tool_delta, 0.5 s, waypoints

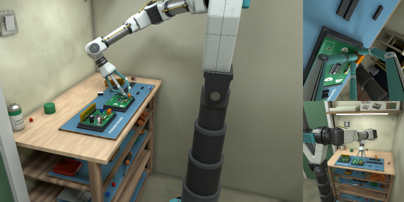R -118 527 1186, 58 81 -11, 78 -59 -22, 15, tips 0 6 194, 16 8 199, -16 8 198. Base. Camera 567, 1 42 91, 100 -3 0

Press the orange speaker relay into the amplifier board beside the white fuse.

R500503498500500500524t500518492i460478481m539479482 B500500499
